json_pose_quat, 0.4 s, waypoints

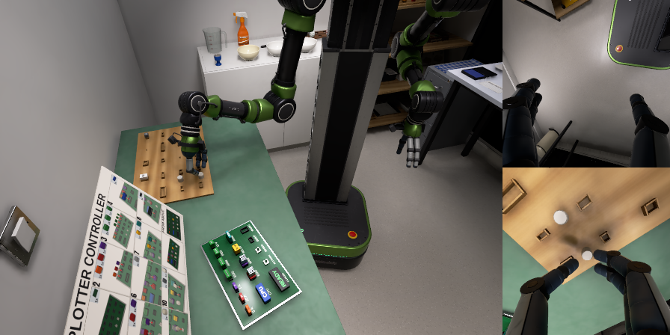R 376 -543 908, -7 1 -100, -99 15 7, 21, tips 0 -20 145, 12 19 146, -12 19 146. L 164 220 832, 37 0 -93, -93 0 -37, 126, tips 0 75 145, 12 -74 147, -12 -74 147. Base. Camera 1067 -228 1594, -71 -13 -69, -14 99 -4
{"right": {"position": [0.376, -0.543, 0.908], "rotation": [0.023, 0.653, -0.757, -0.025], "gripper": 0.021, "thumb": [0.000, -0.020, 0.145], "index": [0.012, 0.019, 0.146], "middle": [-0.012, 0.019, 0.146]}, "left": {"position": [0.164, 0.220, 0.832], "rotation": [0.132, -0.694, 0.695, -0.132], "gripper": 0.126, "thumb": [0.000, 0.075, 0.145], "index": [0.012, -0.074, 0.147], "middle": [-0.012, -0.074, 0.147]}, "base": [0.000, 0.000, 0.000]}

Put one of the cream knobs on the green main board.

{"right": {"position": [0.376, -0.543, 0.901], "rotation": [0.025, 0.652, -0.757, -0.028], "gripper": 0.022, "thumb": [0.000, -0.020, 0.146], "middle": [-0.012, 0.019, 0.147]}}
